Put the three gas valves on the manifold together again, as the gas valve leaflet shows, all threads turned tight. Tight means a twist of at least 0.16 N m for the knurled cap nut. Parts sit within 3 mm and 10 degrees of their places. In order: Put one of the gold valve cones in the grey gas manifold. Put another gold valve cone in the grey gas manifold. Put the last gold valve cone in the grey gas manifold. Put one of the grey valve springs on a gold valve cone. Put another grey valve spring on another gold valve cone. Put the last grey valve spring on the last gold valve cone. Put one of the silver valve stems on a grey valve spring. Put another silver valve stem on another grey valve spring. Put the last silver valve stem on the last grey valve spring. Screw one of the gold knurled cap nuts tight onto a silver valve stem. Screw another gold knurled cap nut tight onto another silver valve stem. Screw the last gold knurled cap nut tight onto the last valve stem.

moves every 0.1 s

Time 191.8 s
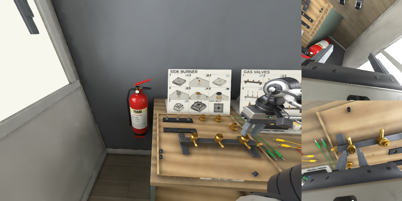C532 R603588325500600500400500506030e621539255 L427497305500600500412500453110e428473240 E471532

R495494472e499504474
R493504463e497504465
R492515458e494506459
R492523457e491505456
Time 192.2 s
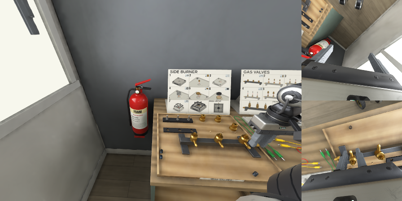C532 R601589310500600500400500506025e619542240 L427498305500600500412500453110e428473240 E471532

R493528463e490502461
R494530471e492489472
R496526482e496482486
R499518491e499483497
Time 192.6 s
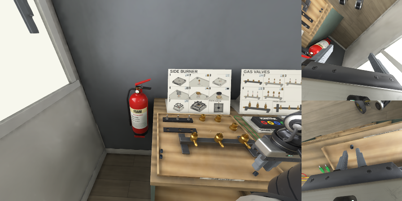C532 R598601297500600500400500506025e616538227 L428497305500600500412500453110e428473240 E471532

R500510497e500492501
Re501496500
Le501501501
hold
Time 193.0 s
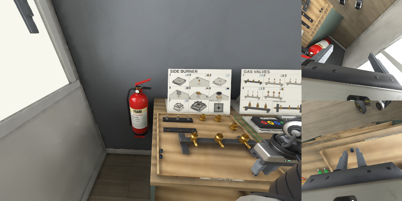C532 R598604296500600500400500506025e616535227 L428497305500600500412500453110e428473240 E471532

hold
hold
hold
R500507501
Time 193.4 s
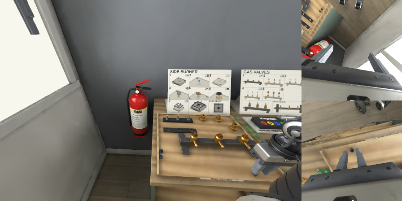C532 R598605296500600500400500506025e616535227 L428498305500600500412500453110e428473239 E471532

R499514502e503492509
R499514501e503488511
R500510500e502490507
R500505500
